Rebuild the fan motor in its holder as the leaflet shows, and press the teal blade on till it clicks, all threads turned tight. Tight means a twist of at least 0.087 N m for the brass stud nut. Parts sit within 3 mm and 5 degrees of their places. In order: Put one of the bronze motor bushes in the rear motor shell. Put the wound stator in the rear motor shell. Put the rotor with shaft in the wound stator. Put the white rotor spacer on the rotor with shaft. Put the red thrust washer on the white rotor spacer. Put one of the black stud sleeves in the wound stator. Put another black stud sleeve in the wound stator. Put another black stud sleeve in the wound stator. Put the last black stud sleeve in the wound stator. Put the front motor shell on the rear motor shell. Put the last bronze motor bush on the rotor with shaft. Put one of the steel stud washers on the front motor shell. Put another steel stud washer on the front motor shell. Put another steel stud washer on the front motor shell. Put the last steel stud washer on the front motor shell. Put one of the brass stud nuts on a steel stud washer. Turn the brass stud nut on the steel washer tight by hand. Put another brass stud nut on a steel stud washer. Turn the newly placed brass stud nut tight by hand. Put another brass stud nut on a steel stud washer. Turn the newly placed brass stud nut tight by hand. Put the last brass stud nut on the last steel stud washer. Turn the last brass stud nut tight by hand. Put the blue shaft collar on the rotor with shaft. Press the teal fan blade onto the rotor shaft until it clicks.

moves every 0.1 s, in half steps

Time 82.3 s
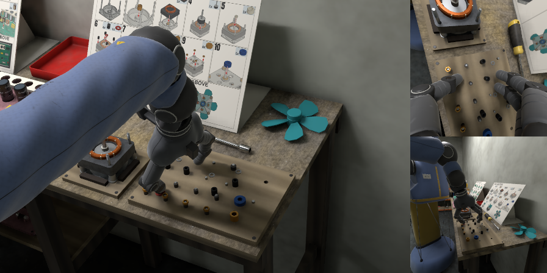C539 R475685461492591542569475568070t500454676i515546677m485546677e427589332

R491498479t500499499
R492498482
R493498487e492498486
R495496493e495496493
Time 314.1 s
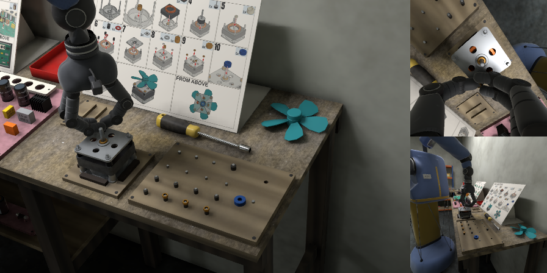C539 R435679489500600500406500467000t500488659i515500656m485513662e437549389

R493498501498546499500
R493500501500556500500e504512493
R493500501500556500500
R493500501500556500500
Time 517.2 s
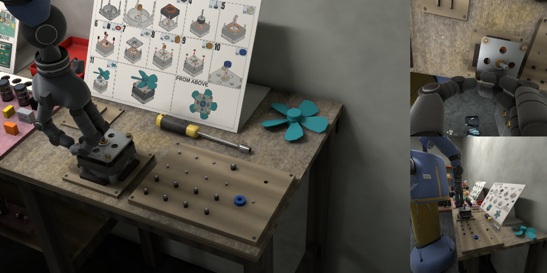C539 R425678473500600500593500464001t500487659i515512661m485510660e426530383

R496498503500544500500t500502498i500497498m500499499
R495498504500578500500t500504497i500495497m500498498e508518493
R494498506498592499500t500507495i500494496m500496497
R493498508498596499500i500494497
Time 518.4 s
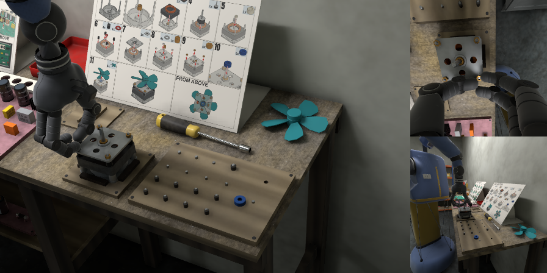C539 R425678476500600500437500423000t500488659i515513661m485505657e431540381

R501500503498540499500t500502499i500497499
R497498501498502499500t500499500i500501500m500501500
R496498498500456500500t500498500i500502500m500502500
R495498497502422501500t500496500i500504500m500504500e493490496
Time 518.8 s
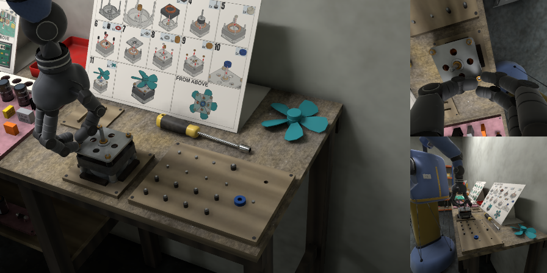C539 R425678476500600500433500425000t500487659i515513661m485505657e431540381

R495498497502408501500t500496500m500507501
R495498497500404500500i500501500m500507502
R496498495500404500500t500499500i500500499m500506502e493486501
R498498495500406500500
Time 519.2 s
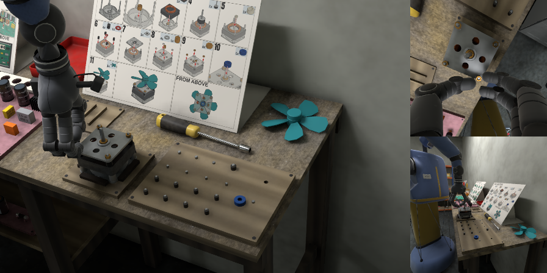C539 R424678475500600500498500400008t500483659i515516661m485513659e429536382

R498496495500404500500m500502501e490484497
R500498496502404501500
R500498496502406501500m500501501e491486500
R502498496500406500500t500504500i500496500m500497501
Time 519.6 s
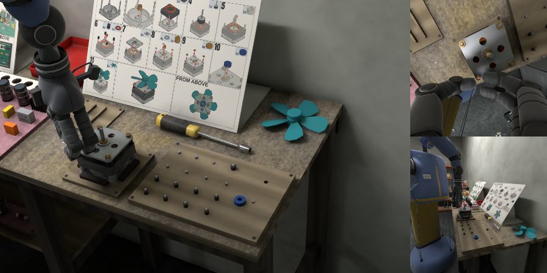C539 R425678473500600500564500423009t500483659i515515660m485514660e427533382

R503496499500412500500t500506500i500495500m500496501
R503498499500426500500i500495500m500495500
R501498498500460500500t500500499i500495500m500494500
R498498499500500500500t500501498i500499499m500499499e498500499
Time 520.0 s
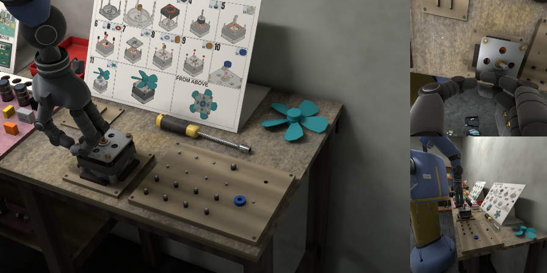C539 R426678473500600500593500464002t500486660i515512661m485510660e426531383

R496498503500544500500t500504497i500497498m500498498e502506496
R493498505500578500500t500505497
R493498508500592500500t500504498
R495498509498594499500t500504497i500496497e511518497
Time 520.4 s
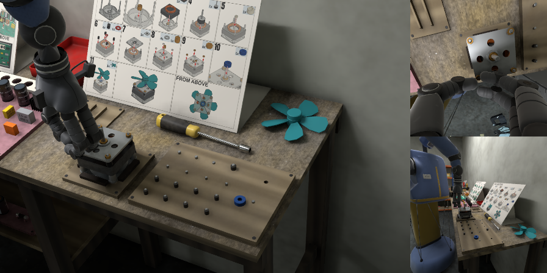C539 R425678473500600500566501425001t500487659i515512661m485508659e427533381

R496498507498596499500t500505497i500495497m500499499e507514499
R498498508498596499500t500506497m500498499e509516496
R498498508500596500500i500494497e511520492
R501498507500596500500t500507496i500493496m500498499e510520494
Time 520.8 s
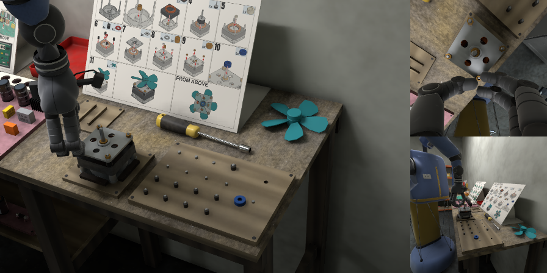C539 R424678475500600500501500400000t500487659i515512661m485507658e429536381

R502498508498596499500
R502498508498594499500t500508496i500492496m500498500
R503498506499586497500m500498500
R503498504499576497500e506514494
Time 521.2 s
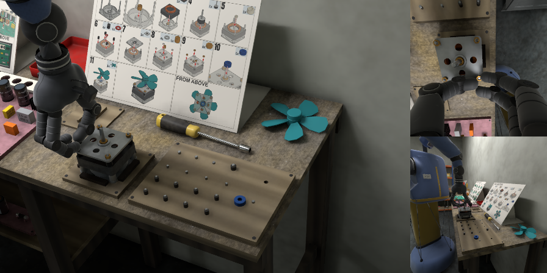C539 R425678476500600500443500418000t500488659i515513661m485505657e431540381

R501498503500548500500t500507496
Ri500491495
R499498502500502500500t500506496m500501500
hold
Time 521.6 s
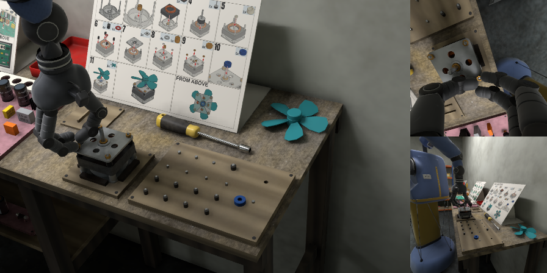C539 R425678476500600500422500438000t500488659i515513661m485504657e431541380

R497498501t500505497i500492496m500500499
R497498501500492500500t500502499i500497499m500499500
R496498500500482500500t500499500i500501500m500500501
R496498500500454500500t500498500i500502500m500502501
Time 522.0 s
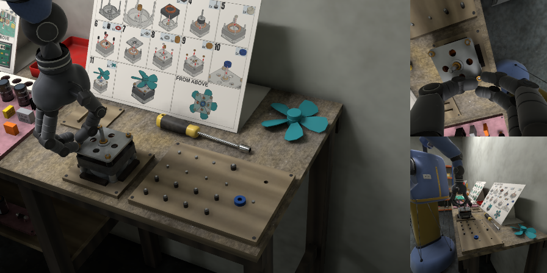C539 R425678476500600500426500433000t500488659i515513661m485504657e431541380

R495498497500424500500t500496500i500504500m500504500e494486503
R495496497500408500500t500496500i500504500m500508501
R495496497500404500500i500501499m500508501
R496498495500404500500e491486500
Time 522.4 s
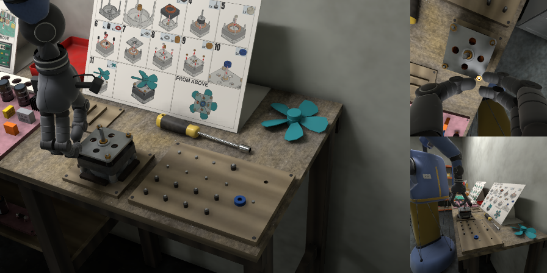C539 R424678475500600500488500401008t500483659i515516660m485512659e430538381

R498498495500404500500t500500499m500504501
R498498495500404500500m500502501e492484498
R498498495502406501500
R500498496502406501500e492486498
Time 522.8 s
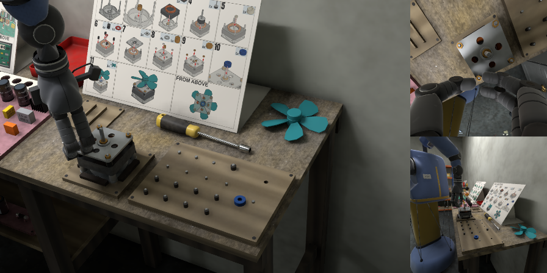C539 R424678474500600500549500413009t500483658i515516660m485514659e428534382

R502498496500406500500t500503500i500497500m500497501
R503496499500412500500t500505500i500495500m500496500
R503498499500426500500i500495500m500495500
R501498498500460500500t500504500i500495500m500495500
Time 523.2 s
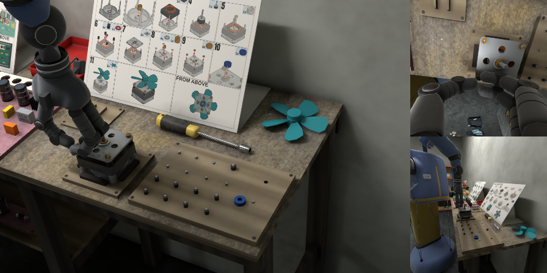C539 R425678473500600500593500463002t500487659i515512661m485510660e426531383

R497498501500500500500t500500499i500499499m500501500e498500499
R496498503500544500500t500502498i500498498m500499499e502506496
R493498505500578500500t500505496i500495497m500498498
R494498506500592500500t500507496i500494497m500495498
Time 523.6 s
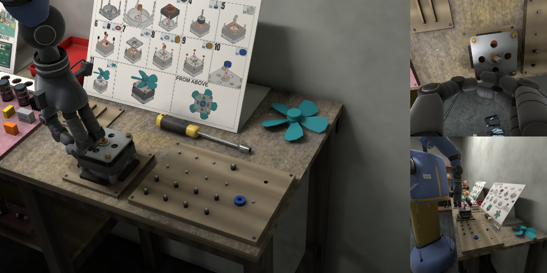C539 R425678473500600501572500431001t500487658i515512660m485509659e426532382

R494498506498594499500m500496498e509518496
R496498507498594499500t500507496i500493497e508514498
R498498508498596499500t500508496i500492496m500498499e511518497
R498500508500596500500e511522497
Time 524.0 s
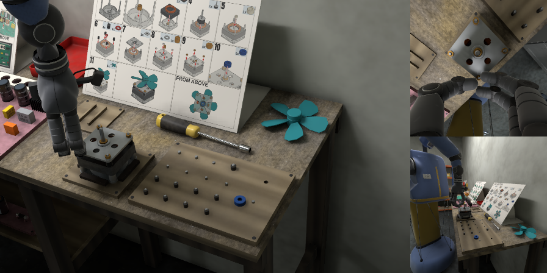C539 R424678474500600500509500400000t500487659i515513661m485505657e428535382

R500500509500596500500e510520494
R501500507498594499500e512522495
R502500505498594499500
R502500505498588499500e510520494
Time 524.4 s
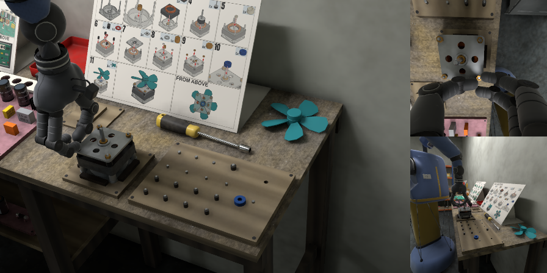C539 R425678476500600500443500418000t500488659i515513661m485504657e431539381

R503500504500576500500t500506497i500493497
Rt500502499i500497499
R497500501500500500500t500499500i500501500m500501500
R496498500500458500500t500498500i500502500m500502500e496492503
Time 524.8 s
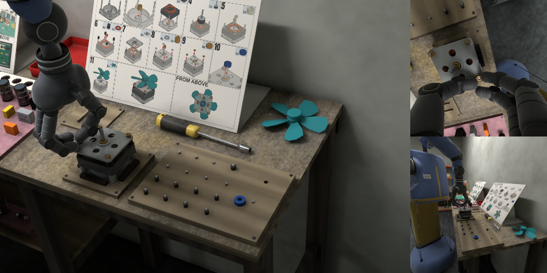C539 R425678476499600500428500430000t500487659i515513661m485505657e431541380

R495498497500422500500t500496500i500504500m500504500
R495496497501406498500i500503500m500507501e492484502
R496498495500404500500m500507502
R497498496500404500500i500500499m500506502e491486500
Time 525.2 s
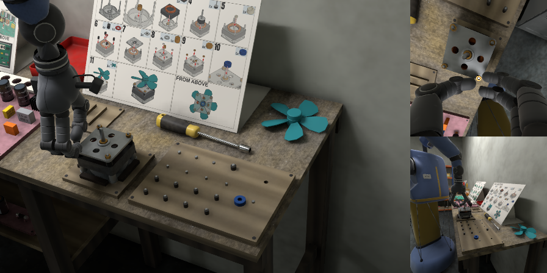C539 R424678475500600500488500401008t500483659i515516661m485512658e430537381

R498498495500406500500m500504502
R498498495500404500500e492486498
R500498496502404501500
R502498496502406501500e491486500
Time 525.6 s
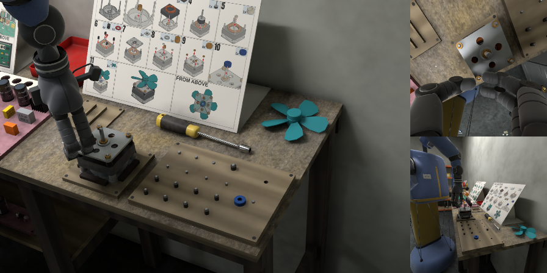C539 R425678474500600500549500413009t500483659i515515660m485514660e428534382

R502498496500408500500t500504500i500497500m500497500
R501496498500412500500t500506500i500495500m500495500
R501498498500424500500
R501498498500460500500t500499500i500495500m500495500
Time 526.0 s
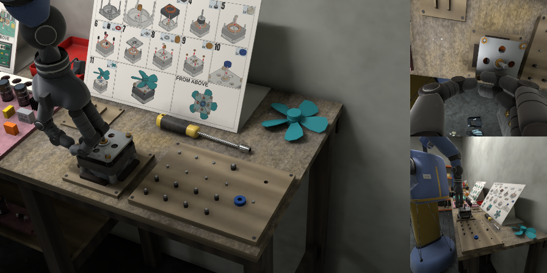C539 R425678473500600500593500464002t500487660i515512661m485510660e426531382

R499498502500500500500t500501498i500499499m500500499
R495498504500544500500t500504497i500497498m500499499e504506497
R493498505500578500500t500506496i500497497m500498498
R494498506498592499500t500505497i500497498m500499499
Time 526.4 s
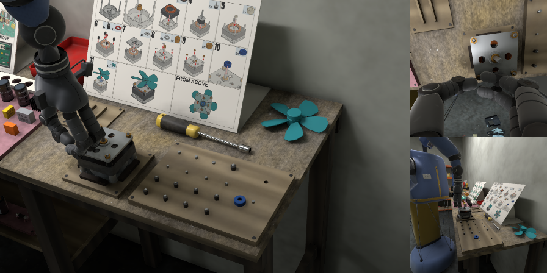C539 R425678473500600500572500431001t500487659i515512660m485508658e427532382

R494498506498596499500t500505497i500496497m500498499e509518496
R496498507498596499500t500506497i500495498e509516496
R498498508500594500500i500494497m500498499e510518494
R498498508500594500500t500507496e511520492
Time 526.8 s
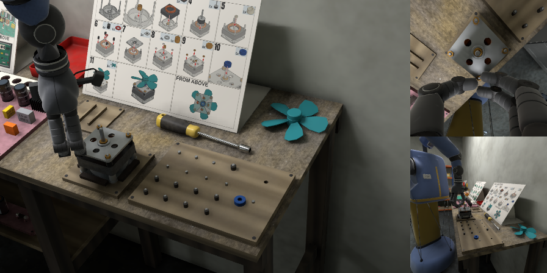C539 R424678474500600500510500400000t500487659i515513661m485507658e429535382

R501498507498596499500i500493496e510520494
R501498507498596499500t500507496i500492496m500498500
R501498507499594497500e510520494
R502498505501588498500
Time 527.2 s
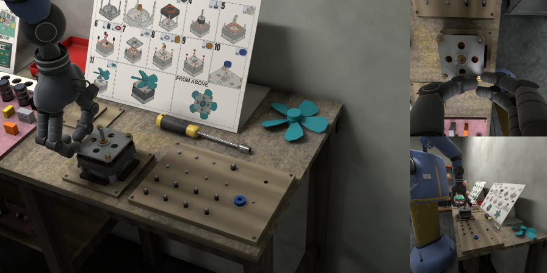C539 R425678476500600500443500418000t500488659i515513661m485505657e430539381

R502498505500576500500t500506497i500493497e507516492
R501498503t500502499i500497499
R497498501498500499500t500499500i500501500m500501500
R496498498500458500500t500497500i500502500m500503500
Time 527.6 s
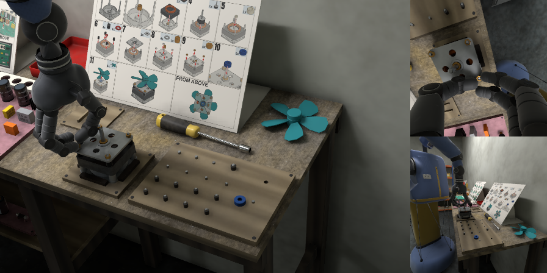C539 R425678476500600500428500430000t500487659i515513661m485505657e431541381

R495498497500422500500t500496500i500504500m500505500e495490497
R495498497500406500500i500502500m500507501
R495498497500406500500m500507502e493484501
R497498496502406501500
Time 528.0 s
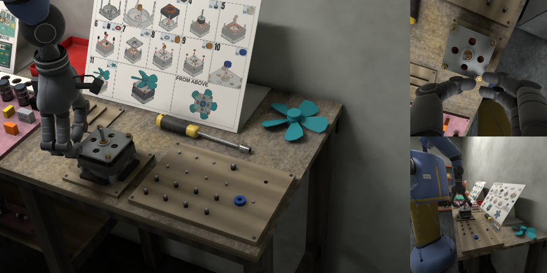C539 R424678475500600500488500401008t500484659i515515661m485512659e430537382

R498496495502404501500e491488500
R498498495500404500500i500500499m500502501
R499498497500406500500e492486502
R500498496500406500500
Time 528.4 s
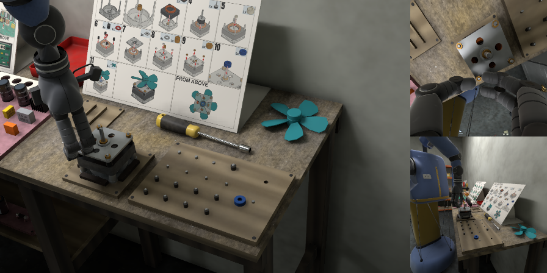C539 R425678474500600500556500417009t500483659i515515660m485514660e428534382

R502496496500406500500t500504499i500497500m500497500e491486500
R502496496500412500500t500506499i500495500m500495500
R501498498500426500500t500505500
R500500500500460500500t500499500i500495500m500495500e498496499
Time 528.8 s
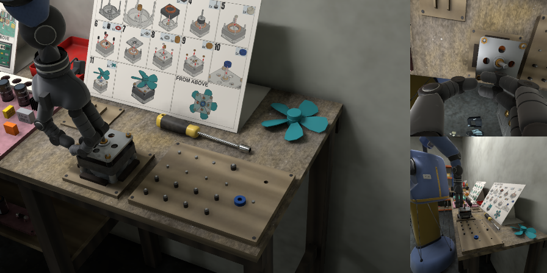C539 R425678473500600500592500460002t500487659i515512660m485511660e426531383

R499498502500500500500t500500499i500499499m500500499
R496498503500544500500t500503497i500497498m500499499
R493498505500578500500t500506496i500496497m500498498e509518491
R494498506500592500500t500508496i500494497m500496498e510518494
